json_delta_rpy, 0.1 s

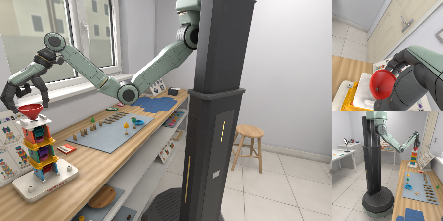R 207 680 353, 1 0 -100, -11 99 0, 72, tips 20 10 149, 30 102 150, 8 101 150, -13 51 69. Base. Camera -619 633 595, 76 -55 -35, -57 -82 4

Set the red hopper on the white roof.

{"arm": {"position": {"x": -0.1, "y": -0.1, "z": -1.5}, "grip": 0.50}}
